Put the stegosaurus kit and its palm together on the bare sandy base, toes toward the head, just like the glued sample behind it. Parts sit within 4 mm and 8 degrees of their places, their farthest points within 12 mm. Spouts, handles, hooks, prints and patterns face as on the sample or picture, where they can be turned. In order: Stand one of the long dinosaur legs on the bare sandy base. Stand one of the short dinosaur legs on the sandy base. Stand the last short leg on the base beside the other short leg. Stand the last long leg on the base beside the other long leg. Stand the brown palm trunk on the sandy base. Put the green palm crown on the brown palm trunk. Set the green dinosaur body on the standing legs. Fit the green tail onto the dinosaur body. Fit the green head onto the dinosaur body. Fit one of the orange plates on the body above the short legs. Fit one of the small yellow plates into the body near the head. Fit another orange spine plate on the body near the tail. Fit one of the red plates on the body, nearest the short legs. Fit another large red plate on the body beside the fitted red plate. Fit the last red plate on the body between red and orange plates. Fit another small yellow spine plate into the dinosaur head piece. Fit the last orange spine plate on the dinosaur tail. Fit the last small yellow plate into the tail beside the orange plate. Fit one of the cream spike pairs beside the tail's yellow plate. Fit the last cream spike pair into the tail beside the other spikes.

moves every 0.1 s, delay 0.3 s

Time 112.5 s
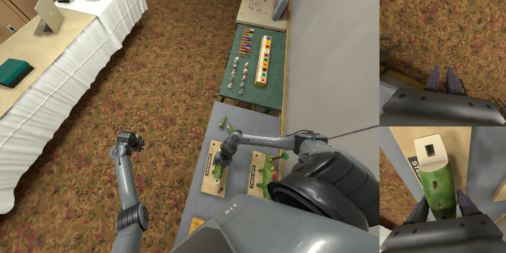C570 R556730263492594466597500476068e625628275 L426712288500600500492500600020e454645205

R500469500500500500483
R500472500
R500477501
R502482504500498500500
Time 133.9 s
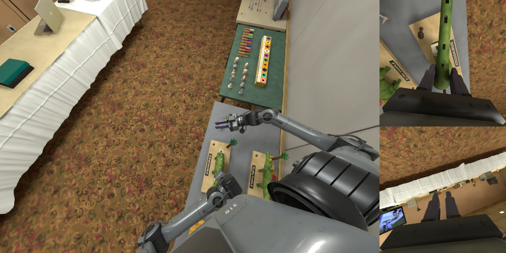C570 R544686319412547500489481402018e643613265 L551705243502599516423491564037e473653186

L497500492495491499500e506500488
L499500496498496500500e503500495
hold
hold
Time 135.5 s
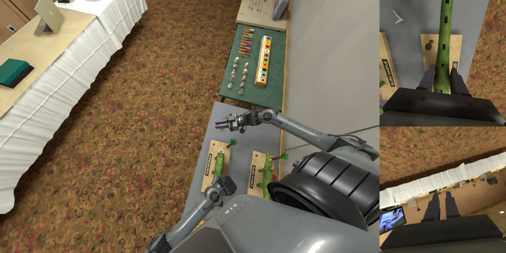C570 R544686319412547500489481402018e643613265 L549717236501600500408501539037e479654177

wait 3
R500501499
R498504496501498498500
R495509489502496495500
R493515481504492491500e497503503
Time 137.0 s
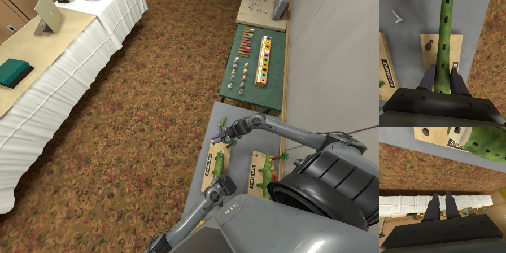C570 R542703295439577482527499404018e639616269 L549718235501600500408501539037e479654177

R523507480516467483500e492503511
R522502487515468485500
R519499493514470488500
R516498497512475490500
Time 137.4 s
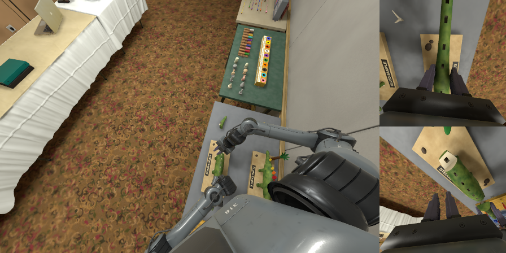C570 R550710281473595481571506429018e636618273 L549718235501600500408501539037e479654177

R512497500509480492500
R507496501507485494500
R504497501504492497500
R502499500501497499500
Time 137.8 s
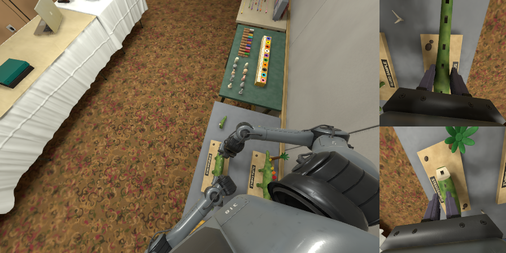C570 R558710278495600495594503466018e633619277 L549718235501600500408501539037e479654177

hold
hold
hold
R500504500
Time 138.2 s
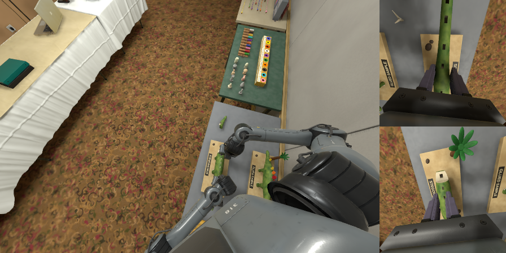C570 R559709279500600500597500477018e632619278 L549718235501600500408501539037e479654177

R500508500
R500513500
R500517500501500499500
R500518500
R499516500
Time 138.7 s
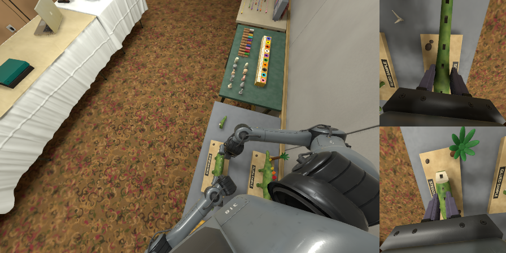C570 R559710279500600500597500477018e632620278 L549718235501600500408501539037e479654177

R500511500
R500506500
R500503500
R500501500
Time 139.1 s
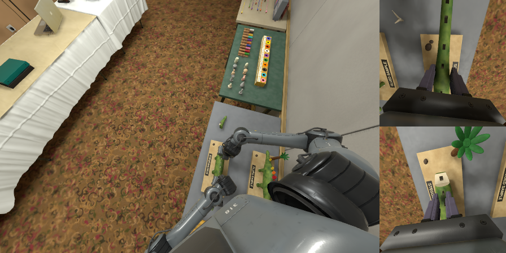C570 R559718279501600500597499477018e631622276 L549718235501600500408501539037e479654177

hold
hold
hold
hold
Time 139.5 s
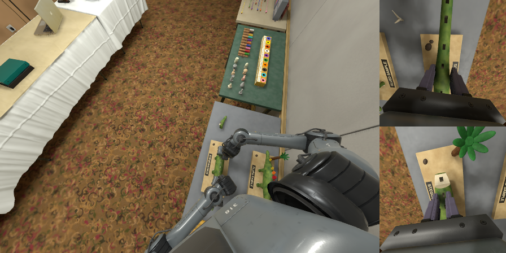C570 R559720279501600500597500477018e631623275 L549718235501600500408501539037e479654177

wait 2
R500503499 L500501498500497500500
R501505497 L500503496499494501500
R501505497 L500507496
R501504498500500501500 L500509499
L499509500
R501505498 L500507500
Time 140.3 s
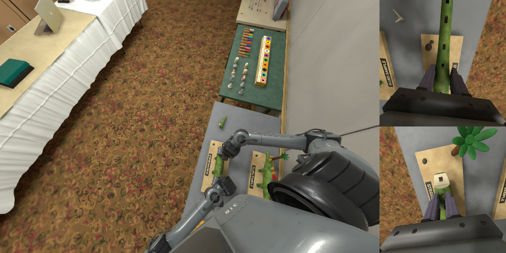C570 R559721278501600500597500477018e631623275 L549719235500600499406500535037e479654177

L500504499
hold
L500501499
hold
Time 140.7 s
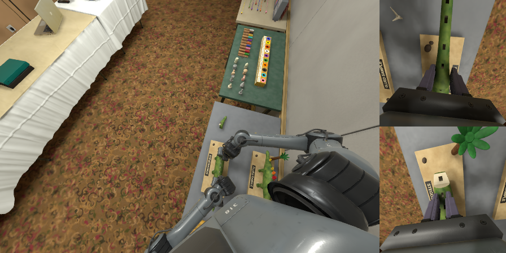C570 R559721278500600500597501477018e632622274 L548723234500600499406500534037e480654178

hold
L500499499
hold
hold
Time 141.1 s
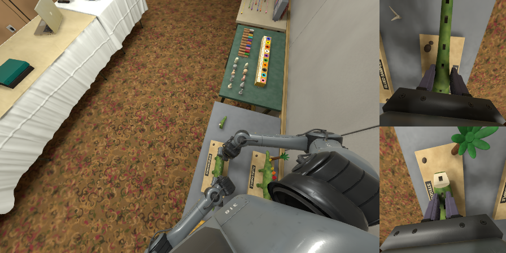C570 R559721278500600500597500477018e632622274 L549723234500600499406500534037e480654178

L500500498
L500500497
hold
hold
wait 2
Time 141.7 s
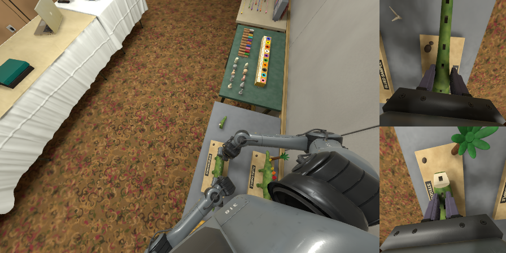C570 R559721278500600500597500477018e632622274 L549723234500600499406500534037e479654178

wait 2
L500500500
L500501501
L500502500
L500503499
L499504499
L499504499
L499504498
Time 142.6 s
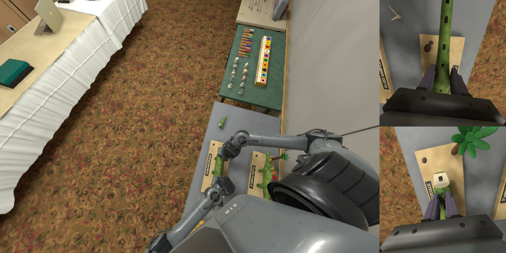C570 R559721278500600500597500477018e632622274 L549724234500600499406500534037e480654178

L499505497
L499505497499500500500
hold
hold
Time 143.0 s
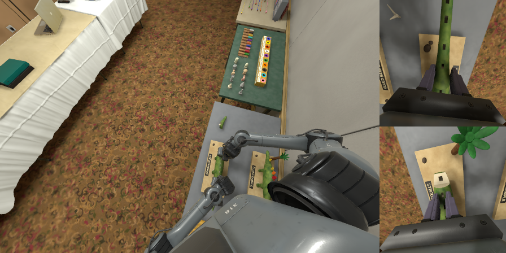C570 R559721278500600500597501477018e632622274 L549725235500600499406500534037e479654178

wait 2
L499503497
L499504497
L499504497
hold
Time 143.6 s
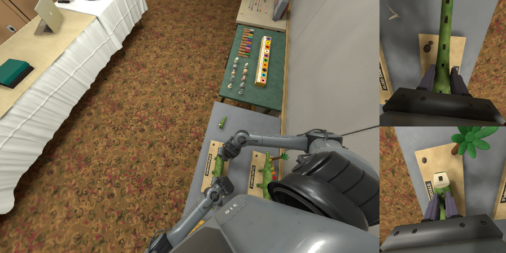C570 R559721278500600500597501477018e632622274 L549726235501600499406501534037e480654178

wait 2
L499501498499500500510
L500500498499500500508
hold
L500498498
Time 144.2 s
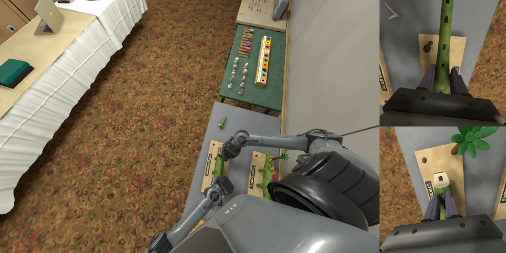C570 R559721278500600500597501477018e632622274 L549726235501600499406501534037e480654178

L500490499
L500482499
L500481499
L500485499
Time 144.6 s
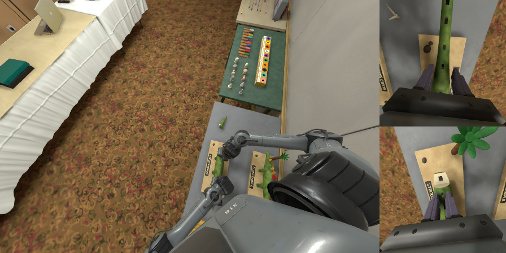C570 R559721278500600500597500477018e632622274 L549726234501600499406501534045e480654178

L500492499
hold
hold
L500500500500500500460
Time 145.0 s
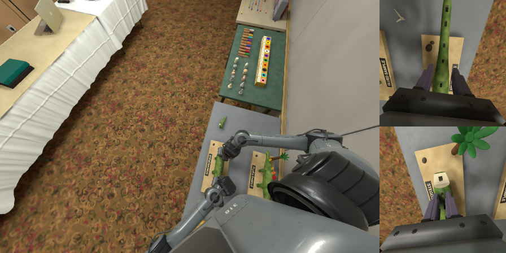C570 R559721278500600500597500477018e632622274 L549719234501600499406501534045e480654176

L500500500500500500460
L499500499500500500460
L499500499500500500460
L500501499500500500470
hold
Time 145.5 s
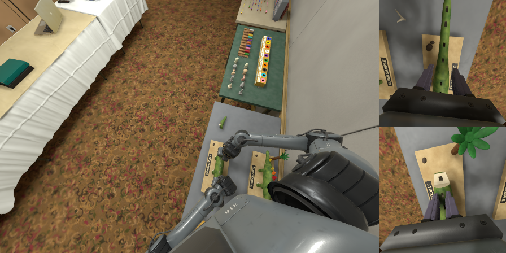C570 R559721278500600500597500477018e632622274 L549718234501600499406501534044e480654177

L500500499
hold
hold
hold
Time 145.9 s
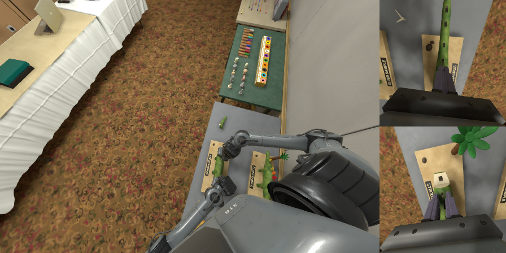C570 R559721278500600500597500477018e632622274 L549718234501600499406501534001e480654176

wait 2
L500502499
L500503499
L500504499
L499504498
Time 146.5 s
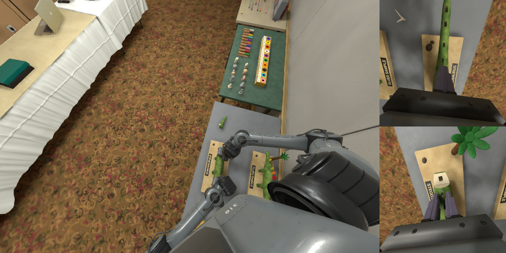C570 R559721278500600500597500477018e632622274 L549718234501600499406501534000e480654176

L499504498
L499505498
L499508498
L498510498
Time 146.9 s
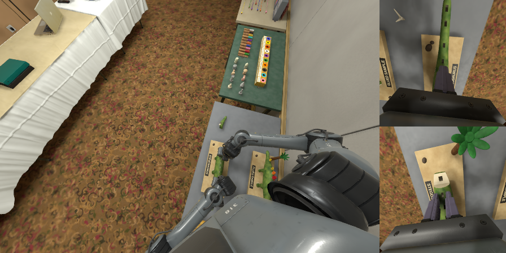C570 R559721278500600500597501477018e632622274 L548719234501600499406501534000e480654177

L498508497
hold
hold
R501504499 L498504497
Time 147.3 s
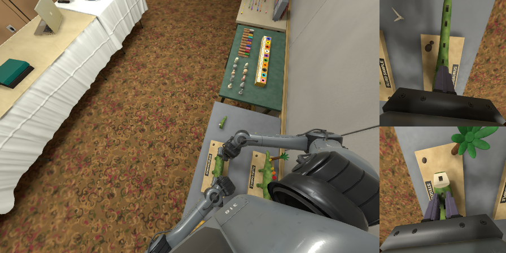C570 R559721278500600500597501477018e632622274 L549721234501600499406501534000e479654177

R500502499500500500500 L499502498500500500500
R500501500 L499501498
R500499500 L500499499
R500495500 L500496499
R500489501 L501493500
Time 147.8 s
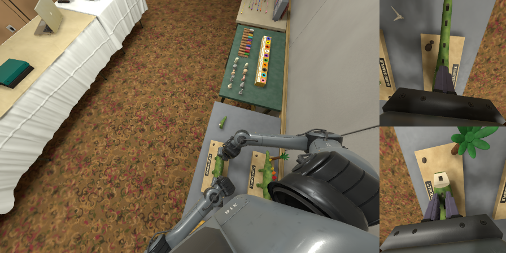C570 R559721278499600500597500477018e632622274 L548721234502600500406501534000e479654177

R500480501 L500489500
R500472500500500500524 L500484500499500501500
R500465500 L500481501499501501500
R500461501e497489519 L500480503500502501500
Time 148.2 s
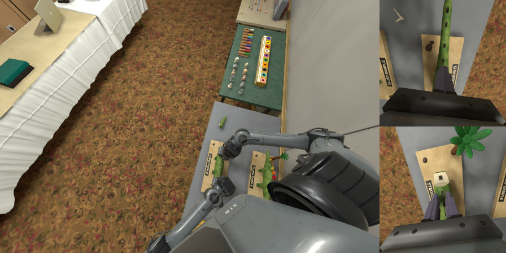C570 R559717278499600500597501477018e632621275 L548719234501600500406501534000e479654177

R499459501500501499500e495485528 L498482504501502500500
R501461502500503499500e494480529 L496485506
R502469505500506499500e497480525 L492490508502498499500
R503479508500509500500e498482518 L490495510502496499500
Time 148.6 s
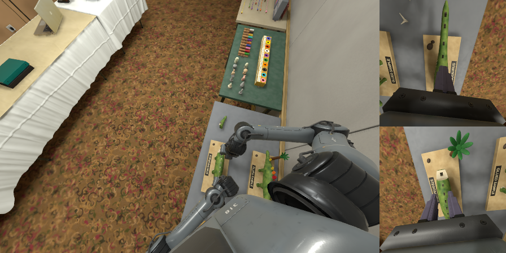C570 R559701278499600500597501477034e632617281 L548710235500600500407501536000e480654176

R503491511501512500500e501484512 L485499512502494499500
R504500514502515499500e501486510 L483502514502492498500
R503506515502518500500e501486508 L481504515502492498500
R504509516502519500500e502489505 L481504515502492498500
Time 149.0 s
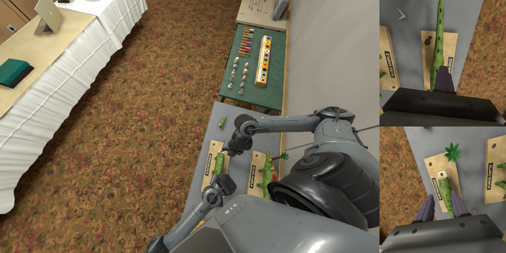C570 R560689281499600501594501466042e631608291 L544706239502600502406501533000e478654176

R505510516502519500500 L482504515503492497500
R505510516502519500500 L481504514503492497500
R505510516502518500500 L481504514502492497500
R505509517503518500500 L483503515502491497500
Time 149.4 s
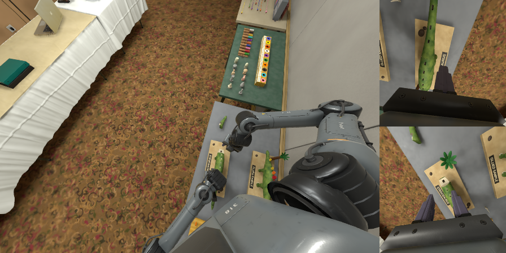C570 R562692288501600505581502442042e631602295 L536708245505600506402503521000e475654174

R504509517503519500500 L482504515502491498500
R504509516502519500500 L481504514502492498500
R504509516502518500500 L482504514502492497500
R505509515502518500500 L483503514502493497500
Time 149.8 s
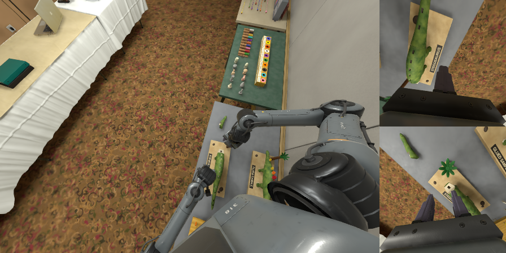C570 R564696295503600508562504421042e632602294 L528710252508599510401508508000e473655171

R505509515503519500500 L485503512502494498500
R505509516503519500500 L489502509501495498500
R505510516502518500500 L493502506501496499500
R505509516503518501500 L496501504
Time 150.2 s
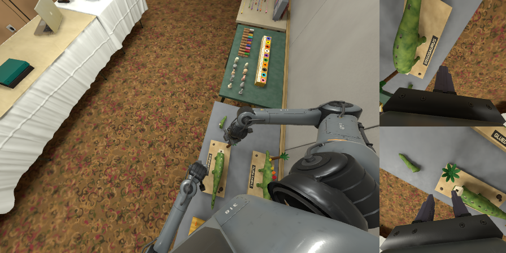C570 R566700302505599510536507407042e632603294 L520711258511598514401511497000e474654169

R504509516504518501500 L497500502500499500500
R504509516504518501500
R504509517504518502500
R504509517504519502500
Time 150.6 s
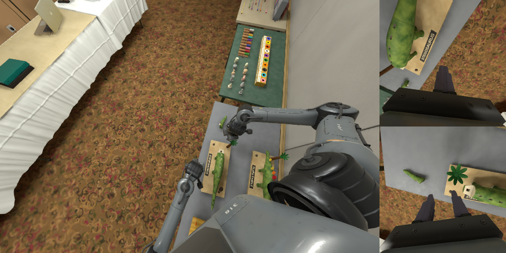C570 R568704309507599512509512401042e631605294 L517712260511598516401513492000e474654169

R505509516503518502500
R504509516504518502500
R505509516504518502500
R505509516504518502500
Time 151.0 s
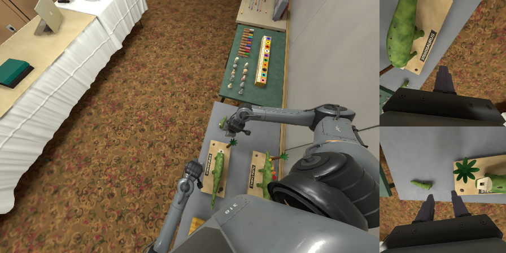C570 R570708316509598515480517403042e630607293 L517712260512598515401513492000e475654168

R505509516504518502500
R504509516504518502500
R504509516504518502500
R504509517504518502500
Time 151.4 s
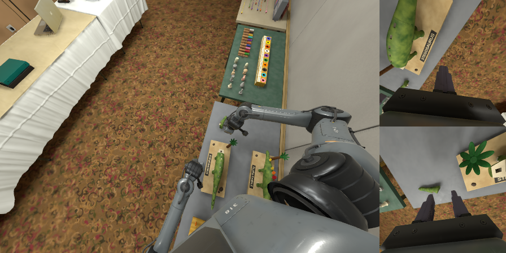C570 R572712324511598518454521414042e629609292 L517712260512598515401513492000e475654168

R505509516504519502500
R505509516504519502500
R505509516504518502500
R504509516504518503500
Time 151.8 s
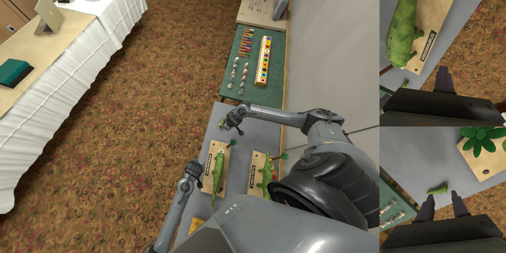C570 R573717331513597521431524432042e627613291 L517712260512598515401513492000e475654168

R504509516505518504500
R504509516505517504500
R504509516505517504500
R504509516505518504500
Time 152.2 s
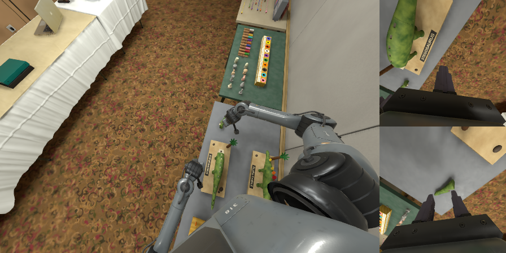C570 R576721338515596522413524456042e625617290 L517712260512598515401513492000e475654168

R505509516505518503500
R504509516506517503500
R504509516506517504500
R505509516505517504500
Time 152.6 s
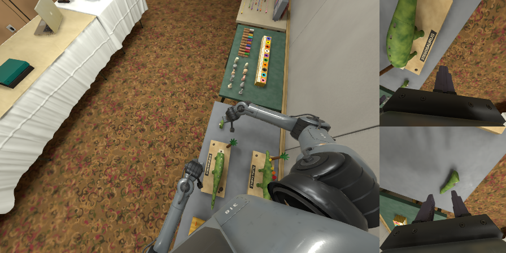C570 R577725345516595525404521483042e622621288 L517712260512598515401513492000e475654168

R505509516505517504500
R504508517506518504500
R504509516506518504500
R504509516505517504500
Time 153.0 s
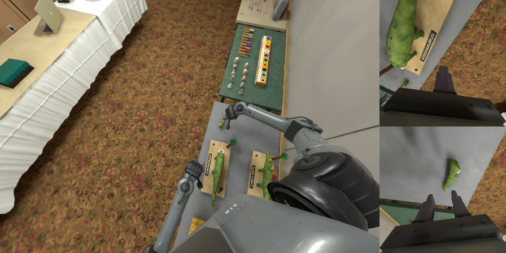C570 R579729353518594528402515510042e619625287 L517712260512598515401513492000e475654169

R505509515505517503500
R504509515505516503500
R503509513504514503500
R503508510503511503500
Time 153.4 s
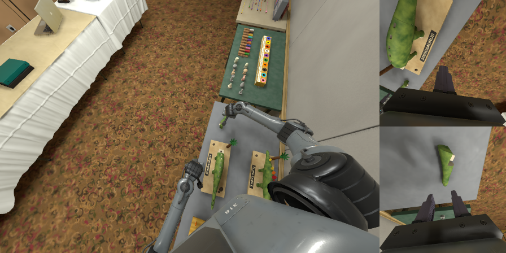C570 R581733360520593530408507538042e614630286 L517712260512598515401513492000e475654169

R502508506503507502500
R502509503502504500500
R500508501
R499506501
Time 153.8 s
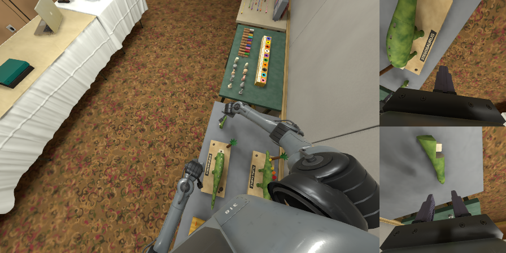C570 R583737365522592531417501555042e608633287 L517712260512598515401513492000e475654168

R501504501
R500503500500500501500
hold
hold
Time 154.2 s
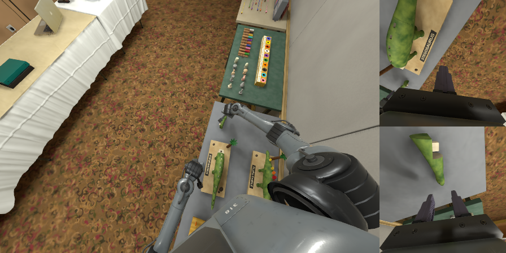C570 R583740366523592532418501557042e605634287 L517712260512598515401513492000e475654168

hold
hold
hold
L500500501
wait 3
R500503500
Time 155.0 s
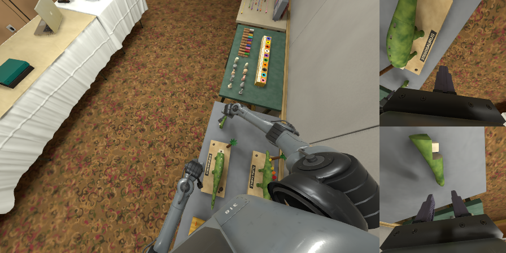C570 R583741366522592532418500557042e604634287 L517712260512598515401513492000e475654169

R500507500
R500512499
R500516500
R500519500
R500521500
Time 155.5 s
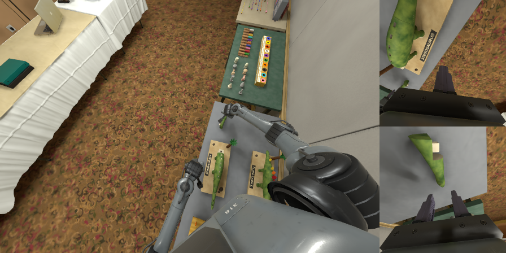C570 R583742366522592532418500557042e603635287 L517712260512598515401513492000e475654169

R500518500
R500513500
R500509500500500499500
R500505500
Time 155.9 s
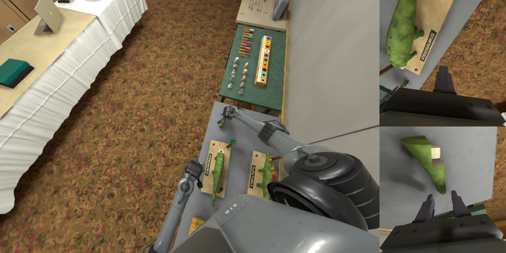C570 R583751366522592532418500557042e595637289 L517712260512598515401513492000e475654169

R500502500
hold
hold
R500500500500500500460
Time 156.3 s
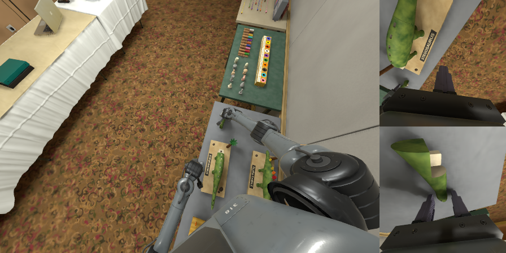C570 R583755365523592532418501557042e589638290 L517712260512598515401513492000e475654169

R500500500500500500460
R500500500500500500460
hold
R500500500500500500465
hold
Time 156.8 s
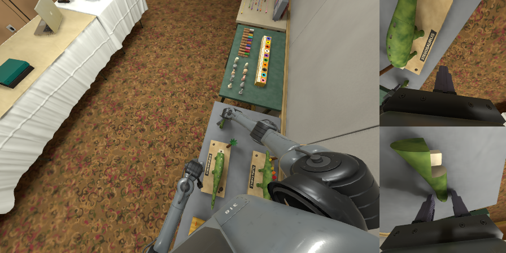C570 R583755366523592532418501557041e588638290 L517712260512598515401513492000e475654169

hold
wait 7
R500497500
R500493500
R499487500
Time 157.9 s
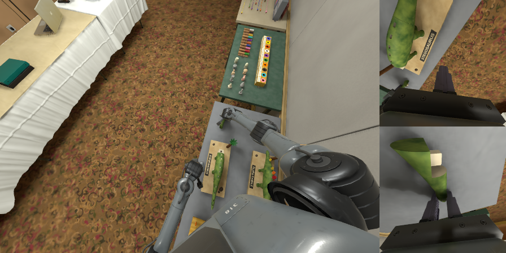C570 R583755366523592532418501557022e588638290 L517712260512598515401513492000e475654169

R497482500500501501500
R490476499500501503500e526494496
R482472497501501504500
R473468496501501505500 L500500501
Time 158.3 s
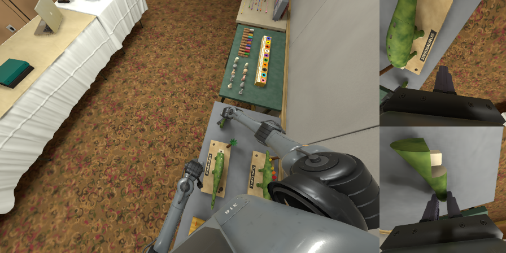C570 R583751365523592532418500558022e593637289 L517712260512598515401513492000e475654169

R464466494501501507500
R460464494501502508500
R460464494501502508500
R459464495502502508500e501503495
